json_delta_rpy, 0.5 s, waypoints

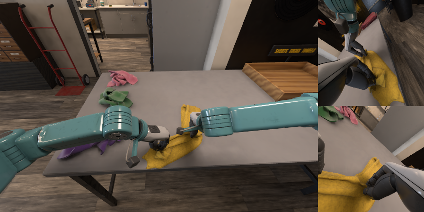R 495 -140 843, 0 0 -100, 99 -11 0, 0, tips 17 34 125, 21 50 125, 5 49 125. L 421 2 845, 0 0 -100, -49 87 0, 0, tips 14 -46 123, 19 -58 125, 4 -54 125. Base. Head 0 43. Camera 188 0 1279, 73 0 -68, 0 -100 0

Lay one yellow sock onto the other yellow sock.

{"right": {"position": {"x": 0.3, "y": -0.1, "z": -0.1}, "grip": 0.45, "thumb": {"thumb_x": -1.5, "thumb_y": -16.4, "thumb_z": -0.4}, "index": {"index_x": 0.2, "index_y": 26.1, "index_z": -0.2}, "middle": {"middle_x": -1.3, "middle_y": 26.2, "middle_z": 0.9}}, "left": {"position": {"x": 0.1, "y": -0.2, "z": -0.1}, "rotation": {"roll": 0.1, "pitch": 0.1, "yaw": 0.0}, "grip": 0.45, "thumb": {"thumb_x": 1.3, "thumb_y": 27.8, "thumb_z": 1.0}, "index": {"index_x": 2.0, "index_y": -18.4, "index_z": 0.5}, "middle": {"middle_x": 0.2, "middle_y": -22.3, "middle_z": 0.2}}, "base": {"forward": 0.5, "left": 0.0, "turn_left": 0.0}, "head": {"pan": -0.2, "tilt": 0.0}}
